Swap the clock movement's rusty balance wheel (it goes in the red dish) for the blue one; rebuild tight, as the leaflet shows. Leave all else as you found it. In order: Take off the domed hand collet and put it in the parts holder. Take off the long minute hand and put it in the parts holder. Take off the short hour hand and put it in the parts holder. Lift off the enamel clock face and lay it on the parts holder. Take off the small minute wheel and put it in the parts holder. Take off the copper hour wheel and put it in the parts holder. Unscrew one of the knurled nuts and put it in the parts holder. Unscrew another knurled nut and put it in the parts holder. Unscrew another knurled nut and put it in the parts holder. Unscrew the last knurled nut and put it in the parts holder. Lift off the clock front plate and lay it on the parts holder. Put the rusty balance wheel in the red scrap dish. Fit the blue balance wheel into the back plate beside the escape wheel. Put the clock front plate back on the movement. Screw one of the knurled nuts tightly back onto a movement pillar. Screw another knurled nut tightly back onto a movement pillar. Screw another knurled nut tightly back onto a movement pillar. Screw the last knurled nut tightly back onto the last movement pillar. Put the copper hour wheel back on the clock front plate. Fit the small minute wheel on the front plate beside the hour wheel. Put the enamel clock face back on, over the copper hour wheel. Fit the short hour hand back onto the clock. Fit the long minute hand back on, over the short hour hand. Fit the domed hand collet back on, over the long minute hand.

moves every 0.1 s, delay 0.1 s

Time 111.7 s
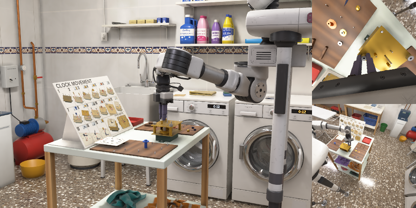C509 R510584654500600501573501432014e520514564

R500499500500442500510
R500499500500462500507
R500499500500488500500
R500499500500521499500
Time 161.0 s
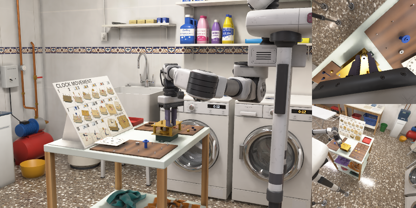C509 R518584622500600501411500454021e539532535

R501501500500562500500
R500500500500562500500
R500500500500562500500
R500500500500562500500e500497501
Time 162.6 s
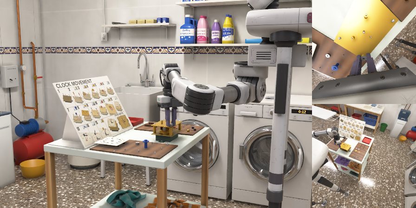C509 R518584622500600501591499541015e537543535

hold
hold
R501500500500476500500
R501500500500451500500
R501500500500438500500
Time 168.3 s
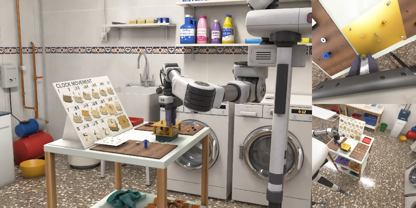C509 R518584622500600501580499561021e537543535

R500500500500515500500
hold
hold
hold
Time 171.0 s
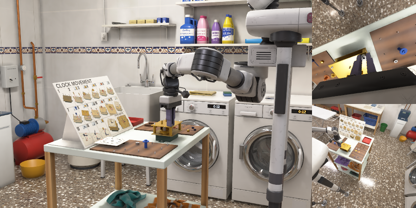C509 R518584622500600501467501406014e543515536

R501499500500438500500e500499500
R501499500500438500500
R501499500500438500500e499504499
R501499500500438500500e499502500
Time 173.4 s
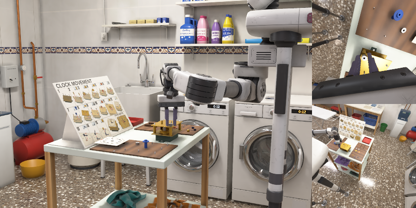C509 R518584622500600501400500507021e538536535

R500500500500562500500e499502501
R500500500500562500500e500496501
R500500500500562500500
R500501500500562500500
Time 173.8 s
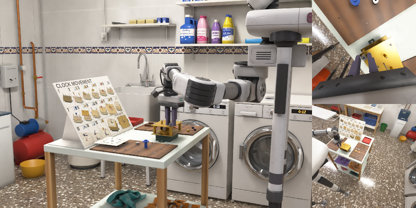C509 R518584622500600501442500581021e538538535

R500500500500562500500e501495499
R500500500500562500500
R500500500500562500500
R500501500500562500500
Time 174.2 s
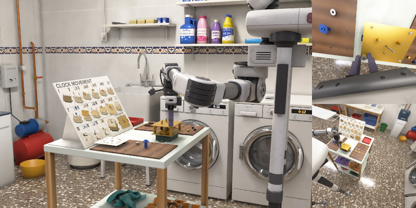C509 R518584622500600501525499597021e538539535

R500500500500562500500
R500499500500559500479
R500500500500538500500
R500500500500515500500
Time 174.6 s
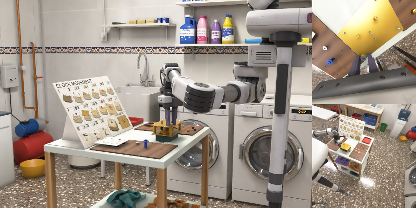C509 R518584622500600501590500543021e537543536

hold
R500500500
hold
hold
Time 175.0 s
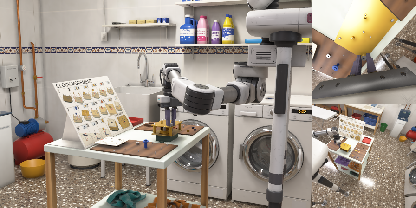C509 R518584622500600501591500542015e537543536

hold
R501500500500476500500
R501500500500451500500
R501500500500439500500
R501500500500438500500
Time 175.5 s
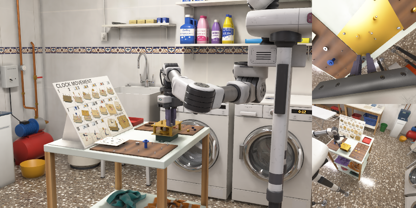C509 R518584622500600501565500576015e538540535

R501500500500437500500
R501500500500437500500
R501500500500438499500
R500500500500438499500
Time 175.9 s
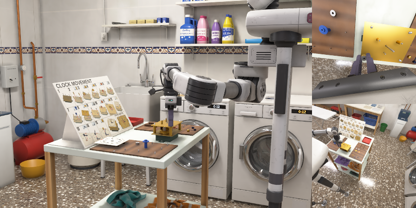C509 R518584622499600501483499599015e539534534

R500500500500437500500
R500500500500437500500
R500500500500438500500
R500500500500438500500
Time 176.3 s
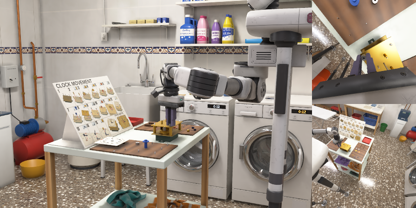C509 R518584622500600501413500550014e540526535

R500500500500438500500
R500500499500438500500
R500500499500438500500
R500500499500438500500
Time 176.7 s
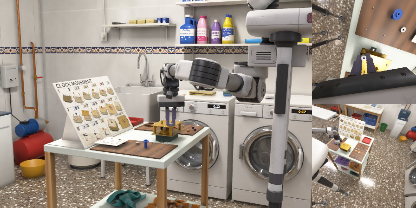C509 R518584622500600501406500465014e542519535

R500499499500438500500
R500500500500437500500e502492501
R501499500500437500500e500497502
R501499500500438500500e499502500
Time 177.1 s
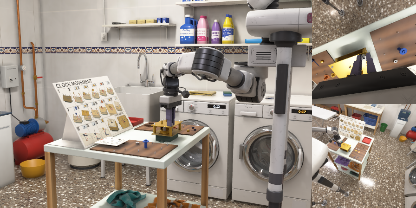C509 R518584622500600501468501405014e544514536

R501499500500438499500e499501500
R501499500500438499500e500500500
R501499500500438500500e499502500
R501499500500438500500
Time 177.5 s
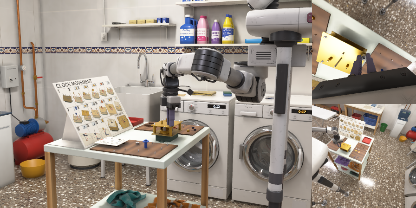C509 R518584622500600501552501415014e544514536

R500499500500438500500e503486504
R500499501500442500510
R500499501500462500507
R500499501500488500500
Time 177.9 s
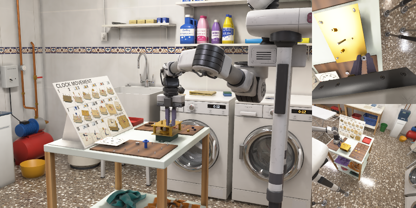C509 R518584622500600500598500481014e545508538

R500499501500521500500
R500500500500546500500
R500501500500558500500e493526494
R500500500500561500500
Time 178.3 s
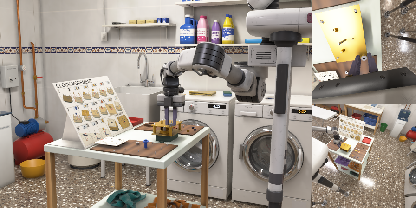C509 R518584622500600500585500447021e544514536

R500500500500561500500
R500500500500561500500
R500500500500561500500
R500500500500561500500
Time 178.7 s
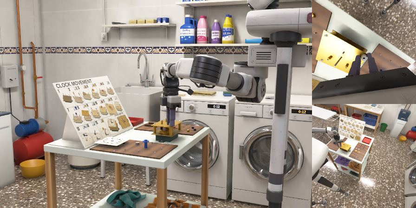C509 R518584622500600501515501401021e542522535

R500501500500560500500
R500501500500560500500e495519500
R500500500500560500500
R500500500500561500500
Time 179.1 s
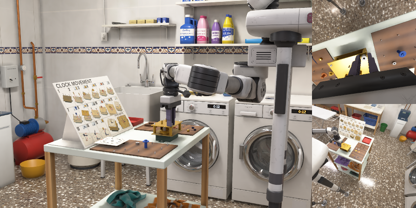C509 R518584622500600501436501424021e540529534

R500500500500561500500
R501500500500561500500
R501500500500560500500e496517502
R500500500500560500500
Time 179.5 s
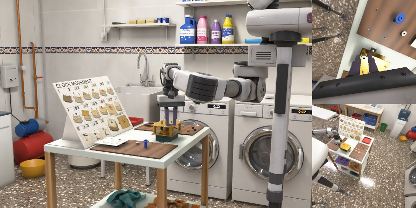C509 R518584622500600501400500499021e538536535

R500500500500561500500
R500500500500561500500e501495499
R500500500500561500500
R500500500500560500500
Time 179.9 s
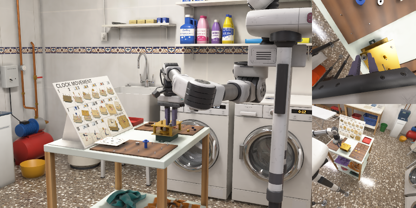C509 R518584622500600501434500575021e538537535

R500500500500560500500e499502501
R500501500500561500500e501492500
R500500500500561500500
R500500500500557500479
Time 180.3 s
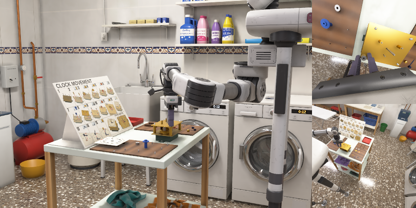C509 R518584622500600500514500599021e538537535

R499500500500537500500
hold
R500500500500502500500
hold
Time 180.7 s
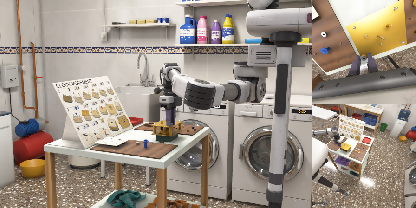C509 R518584622500600500554500584016e537539535

hold
hold
hold
R501500500500476500500
R501500500500452500500
